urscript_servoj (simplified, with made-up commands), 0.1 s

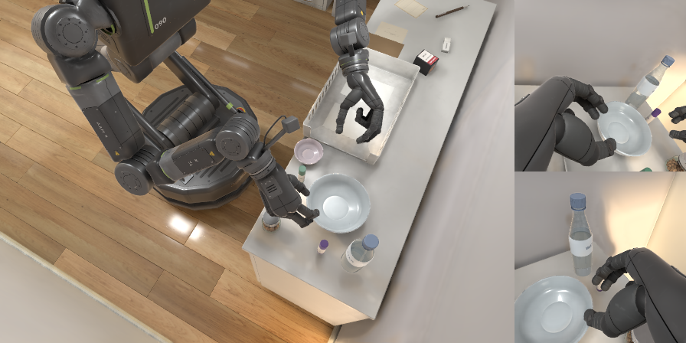R joints 43 15 -26 111 2 -87 77, 611 -127 122, 37 41 -83, 79 -62 4, 35, tips 15 22 124, 24 72 126, 6 72 125, -10 40 64, -22 40 57. L joints 77 50 -81 107 33 -25 112, 589 63 143, 12 -84 -53, -99 -14 0, 35, tips 15 -22 124, 24 -72 125, 6 -72 125, -10 -40 66, -21 -39 60. Torso joints 143. Camera 724 -383 880, -30 29 -91, 77 64 -5
right: servoj([0.7423, 0.2647, -0.4557, 1.9370, 0.0268, -1.5149, 1.3514])
right: rq_move(163)
right: set_thumb([0.015, 0.022, 0.124])
right: set_index([0.024, 0.072, 0.126])
right: set_middle([0.006, 0.072, 0.125])
right: set_ring([-0.010, 0.040, 0.064])
right: set_little([-0.022, 0.040, 0.057])
left: servoj([1.3432, 0.8686, -1.4128, 1.8684, 0.5694, -0.4334, 1.9556])
left: rq_move(162)
left: set_thumb([0.015, -0.022, 0.124])
left: set_index([0.024, -0.072, 0.125])
left: set_middle([0.006, -0.072, 0.125])
left: set_ring([-0.010, -0.040, 0.066])
left: set_little([-0.021, -0.039, 0.060])
set_torso([0.143])

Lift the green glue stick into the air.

right: servoj([0.5891, 0.2449, -0.4498, 2.0712, -0.0859, -1.4254, 1.4831])
right: rq_move(161)
right: set_thumb([0.016, 0.022, 0.124])
right: set_ring([-0.010, 0.040, 0.065])
right: set_little([-0.022, 0.040, 0.058])
left: servoj([1.3426, 0.8676, -1.4130, 1.8673, 0.5689, -0.4331, 1.9557])
left: rq_move(161)
left: set_thumb([0.015, -0.021, 0.124])
left: set_little([-0.021, -0.040, 0.060])
